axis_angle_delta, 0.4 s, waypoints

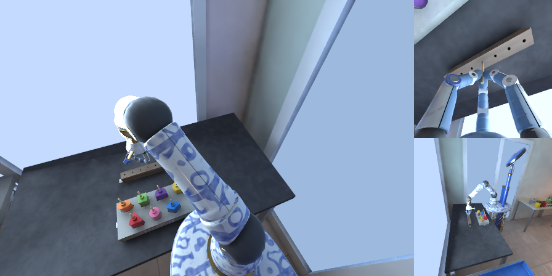R 560 170 115, 0 0 -100, 91 41 0, 0, tips 0 -10 147, 7 4 146, -6 4 146. Base. Camera 10 116 802, 59 -30 -75, -45 -89 0

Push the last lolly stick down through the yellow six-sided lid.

position: -0.3 -0.2 5.8; gripper: 0.0; thumb: 0.0 0.8 -0.4; index: -1.0 -0.7 -0.6; middle: 1.0 -0.6 -0.6
base: 0.0 0.0 0.0
